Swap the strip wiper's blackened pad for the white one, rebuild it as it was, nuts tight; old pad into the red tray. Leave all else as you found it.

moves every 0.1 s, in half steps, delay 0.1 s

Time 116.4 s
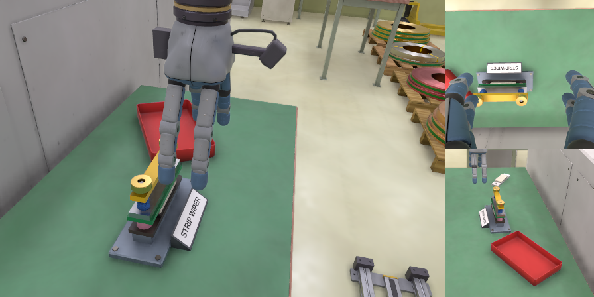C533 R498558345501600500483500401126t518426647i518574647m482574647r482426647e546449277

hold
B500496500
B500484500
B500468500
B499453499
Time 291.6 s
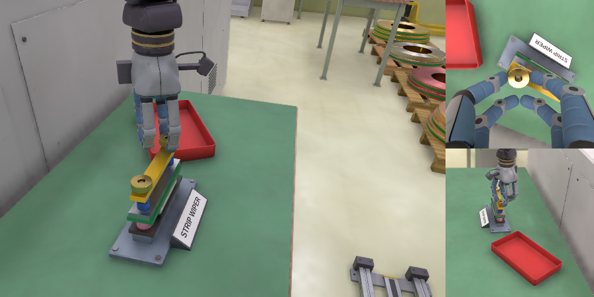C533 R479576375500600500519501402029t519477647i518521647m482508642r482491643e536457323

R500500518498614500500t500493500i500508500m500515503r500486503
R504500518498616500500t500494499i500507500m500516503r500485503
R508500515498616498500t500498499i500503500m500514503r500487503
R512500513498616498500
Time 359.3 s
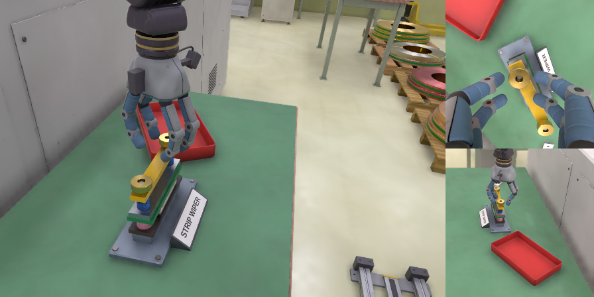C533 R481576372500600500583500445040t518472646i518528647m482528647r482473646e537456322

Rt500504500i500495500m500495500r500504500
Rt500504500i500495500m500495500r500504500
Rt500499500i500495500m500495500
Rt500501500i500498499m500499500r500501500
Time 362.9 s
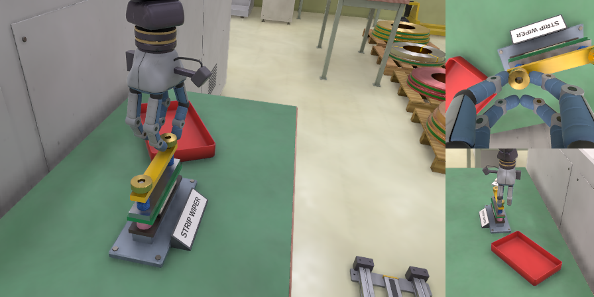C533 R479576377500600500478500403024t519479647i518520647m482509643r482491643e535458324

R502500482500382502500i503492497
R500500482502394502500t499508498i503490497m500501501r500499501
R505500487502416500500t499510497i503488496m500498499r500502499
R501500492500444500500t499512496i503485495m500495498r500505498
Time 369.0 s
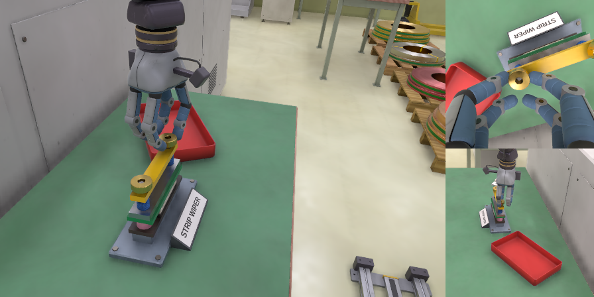C533 R479576377500600500467500406025t519479647i518520646m482511644r482488643e535458325

R500500484500396500500t500512496i501486496m500495498r500505498
R500500484500396500500t500513495i501484494m500494497r500507497
R502500484500404500500t500514495i501483494m500493497r500507497
R505500487500420500500t499513496i501483495m500496499r500504499
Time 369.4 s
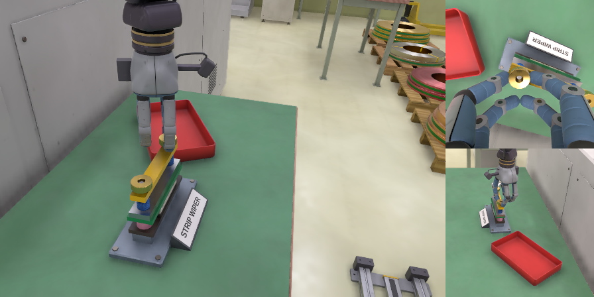C533 R479576374500600500537500407024t520480646i518520646m482507642r482493641e536457323

R505500491500446500500i501484495m500498500r500502500
Ri502485495m500499500r500501500
Rt499511496i502487495m500501500r500499500
R500500498500500500500t499509497i502490497m500503501r500497501
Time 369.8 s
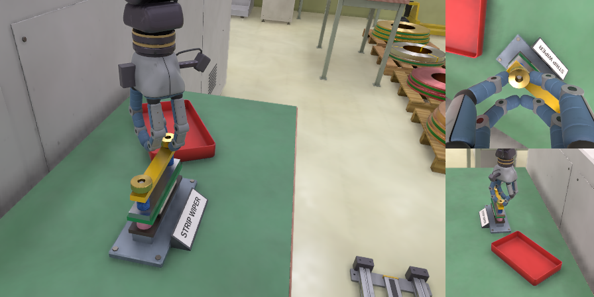C533 R480576373500600500558500418024t519480647i518520647m482508642r482492642e536457322

Rt499508498i502492498m500505502r500495502
R500500500500502500500t500504499i501496499m500502501r500498501
R498500502500508500500t500501500i500499500m500498499r500502499
R498500502500522500500t500500499i500501500m500497499r500503499
R498500504500536500500t500499500m500499499r500501499
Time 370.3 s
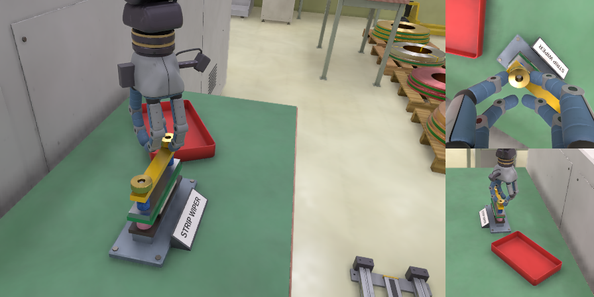C533 R479576373500600500553500415027t519478647i518521647m482508643r482491643e536457322

R497500508500560500500i500501500
R498500514498588500500t500499500m500502500r500498500
R498500516498608500500t500496500i500505500m500506501r500494501
R502500518500614500500t500492499i500508500m500515503r500486503
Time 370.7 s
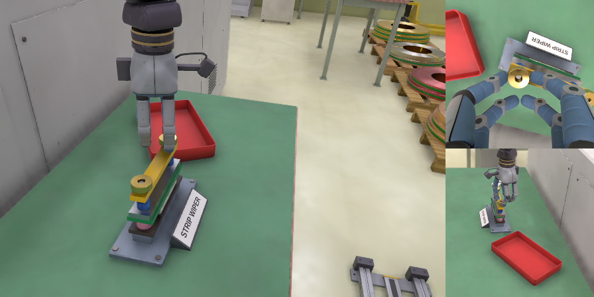C533 R479576376500600500499500400030t519476647i518522647m482510643r482490643e535458324

R504502516500616500500t500494499i500506499m500516503r500485503
R508502515498616500500t500498500m500513503r500487503
R510500515498616500500t500501500m500508502r500492502
R514500513500616500500m500504501
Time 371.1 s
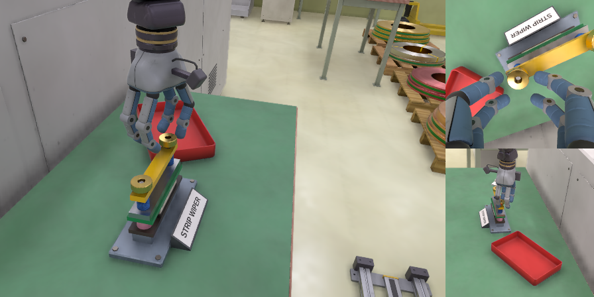C533 R480576379500600500427500432041t519471647i518528646m482526646r482475646e536458325

R515500508500616500500
R517500504498616500500r500499500
R518500502498616500500r500499500
R518500498498616498500
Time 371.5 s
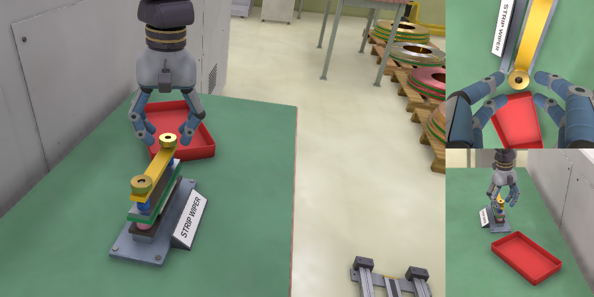C533 R483576380499600500400499506041t519471647i518528646m482527647r482473647e537458326

R518500496500616498500
R515500492500616500500
R513500488500616500500
R510500485498616500500
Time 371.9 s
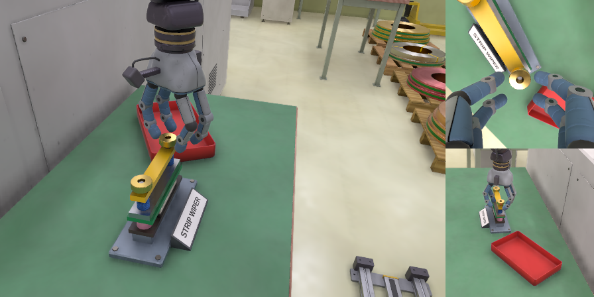C533 R487576379500600500436500577041t519471647i518528646m482527647r482472647e539456324

R506502483498616500500
R504500483498616500500
R500500484500616500500
R498500482500616500500
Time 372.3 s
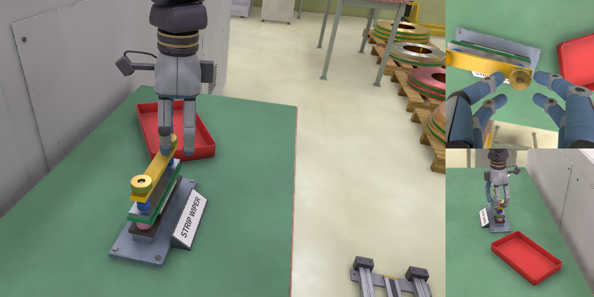C533 R488576375500600500512500599041t519471647i518528646m482527647r482472647e540455322

R494500483498616500500
R490500485498616500500
R486500487498616498500
R485500490500616498500
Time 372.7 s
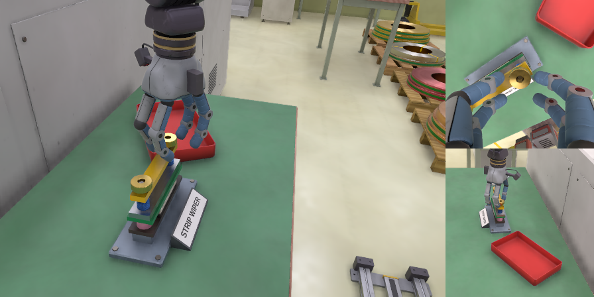C533 R486576372500600500580500560041t519471647i518528646m482527647r482472647e540455321

R483500494500616500500
R484500498500616500500
R482502500498616500500
R482500504498616500500
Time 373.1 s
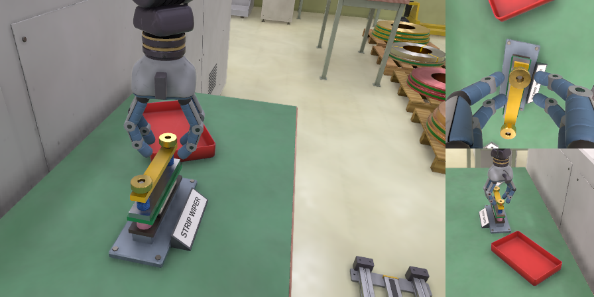C533 R483576372500600500600500493041t519471647i518528646m482527647r482472647e538455321

R486500504500592500500
R494500503500548500500
hold
hold
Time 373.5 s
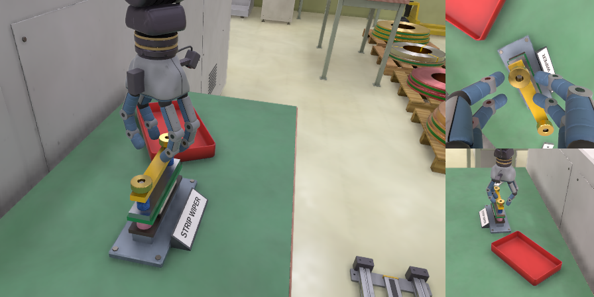C533 R481576372500600500583500445041t519471647i518528646m482527647r482472647e537456322

R500500500
Rt500504500i500497501m500497500r500503500
Rt500507500i500494500m500495500r500505500
Rt500505500i500491500
Rt500505500i500495500m500495500r500505500
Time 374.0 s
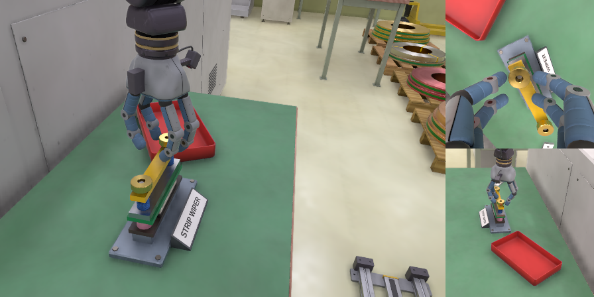C533 R481576372500600500583500445030t519477647i518524646m482524647r482476647e537456322

Rt500505500i500495500m500495500r500505500
Ri500501500m500495500r500505500
Rt500504498i500493498m500495498r500505498
Rt500508496i500487495m500490496r500510496
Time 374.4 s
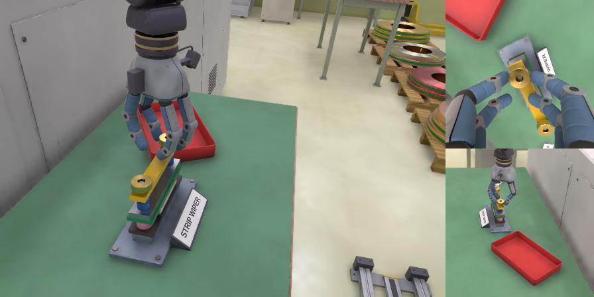C533 R481576372500600500584500445027t519479647i518522647m482518646r482481646e537456322

Rt499511495i500482493m500487494r500513494
Ri500483494m500489496r500511496
R500500500500496500500t500512497i500483495m500493498r500507498
R502500498500486500500
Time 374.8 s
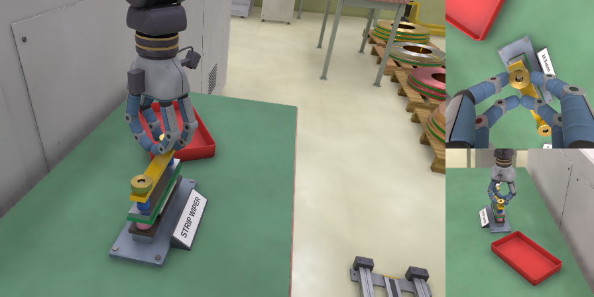C533 R481577372500600500584500446024t518480646i518520646m482507642r482493641e537456322

R504498498500470500500
R508500497500450500500t500511496i500483494
R512500497500426500500t499510496i500486495m500501500r500499500
R514500498502402500500t499508497i500488496m500503501r500497501
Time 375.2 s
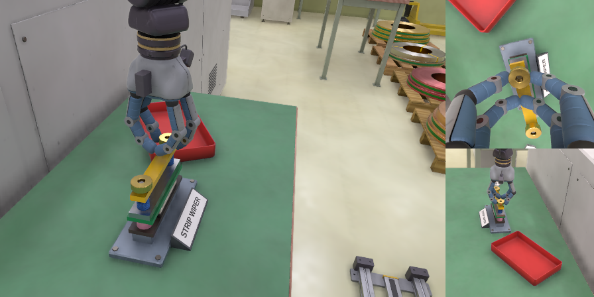C533 R482576371500600500597500476024t519480647i518520646m482507642r482493642e538456321

R516500500502388500500t499507498i500490497m500504502r500496502
R517500504502382502500i500488496m500503501
R517498508500380500500t500509497i500486495m500499500r500501500
R514498513500380500500
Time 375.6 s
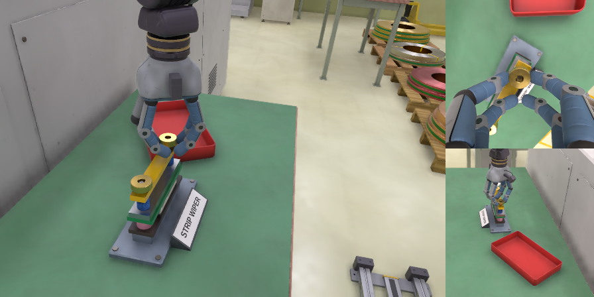C533 R486576372500600500585500553025t519480647i518521647m482510643r482490644e540455321

R510500515500382500500r500502499
R508500515500382502500t499508497i500487496m500500499r500500499
R508500515502380500500t499507497i500488496m500501500r500498500
R504500518502380500500i500489497m500502501r500498501
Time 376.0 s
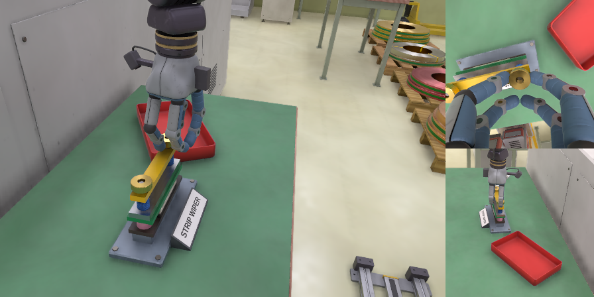C533 R488576375500600500519500598025t519480647i518521646m482509642r482491642e540455322

R498500516502380500500t499509497i500486495m500500501r500500501
R496500517500382500500t499511496i500483494m500496498r500504498
R492500515500382500500i500482494r500505498
R492500515500380500500i500483494
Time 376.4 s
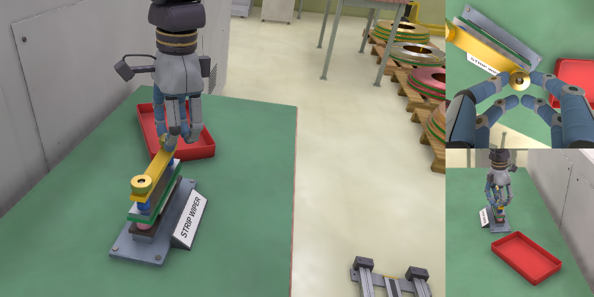C533 R486576378500600500441500581024t519480646i518520646m482507642r482493642e539456324

R489500511502380500500i500484495m500499500r500501500
R485500508502380500500
R483498506502380500500
R482500502500380500500t499509497i500485495m500499500
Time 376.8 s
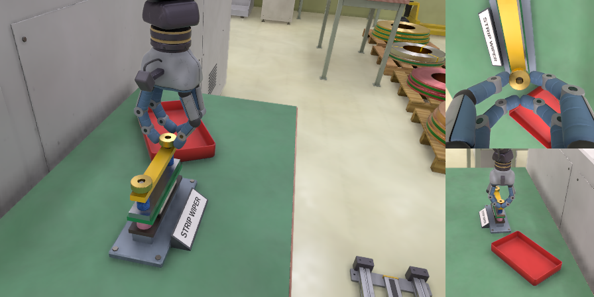C533 R484576380500600500401500510024t519480646i518520647m482507642r482493642e537458326

R482500498500380502500m500501500r500499500
R481500496500382502500t499509497i500487495
R485500490502382500500
R485498490502380502500i500488496m500501501r500499501
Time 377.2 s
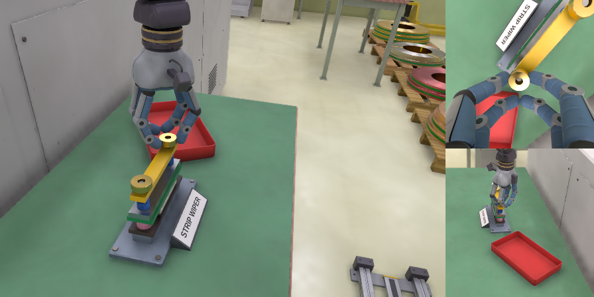C533 R481576379500600500425500434024t519480646i518520646m482508642r482492642e536458325

R488500485502380500500
R490498485502382502500t499511496i500485494m500498499r500502499
R496500482502382500500
R502500480500380500500i500485495m500498499
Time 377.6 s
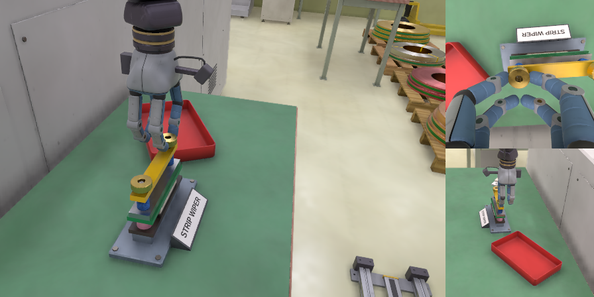C533 R479576376500600500487500401024t519479646i518520646m482508642r482492642e535458324

R500500484500392500500r500501500
R505500487500414500500
R503500492500444500500t499512496i500483494m500498499r500502499
R502500496500474500500
